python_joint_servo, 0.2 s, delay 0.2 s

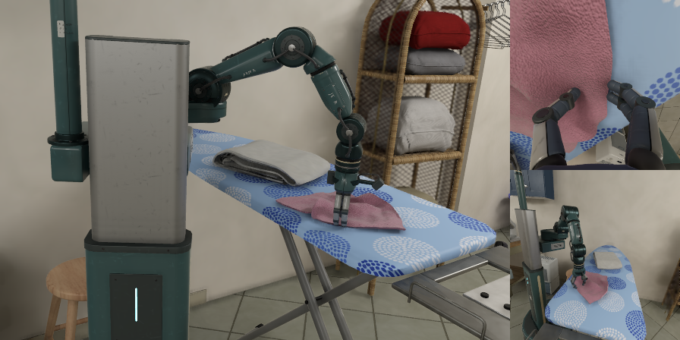R joints 72 35 54 95 4 32 89, 10 -478 916, 4 -1 -100, -95 32 -4, 35, tips 0 -27 122, 10 23 123, -10 22 123. Torso joints 789. Camera -1167 -163 1385, 95 -8 -29, -6 -100 6
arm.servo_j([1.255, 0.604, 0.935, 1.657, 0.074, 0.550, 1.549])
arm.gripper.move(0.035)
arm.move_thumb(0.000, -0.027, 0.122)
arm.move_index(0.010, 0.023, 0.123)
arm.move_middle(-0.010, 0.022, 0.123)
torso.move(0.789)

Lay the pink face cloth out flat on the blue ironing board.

arm.servo_j([1.255, 0.603, 0.942, 1.653, 0.067, 0.549, 1.555])
arm.gripper.move(0.027)
arm.move_thumb(0.000, -0.026, 0.122)
arm.move_index(0.010, 0.015, 0.123)
arm.move_middle(-0.010, 0.015, 0.123)
